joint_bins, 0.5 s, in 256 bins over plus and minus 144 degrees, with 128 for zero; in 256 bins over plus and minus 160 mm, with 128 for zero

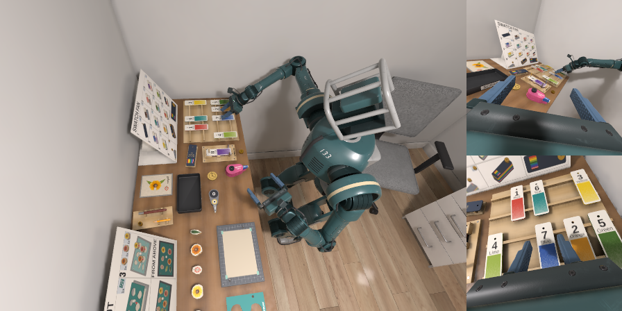R joints 48 95 -64 120 -125 39 44, 462 -427 56, 69 0 -72, 1 -100 1, 51. L joints 0 14 10 142 -98 73 -26, 361 104 186, 46 -89 -7, -88 -46 9, 110. Torso joints 298. Base. Camera 585 491 1004, -13 -54 -83, -99 12 7

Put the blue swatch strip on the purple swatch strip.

127 124 127 124 125 127 128 118 128 128 128 128 128 128 128 255 128 128 128 128
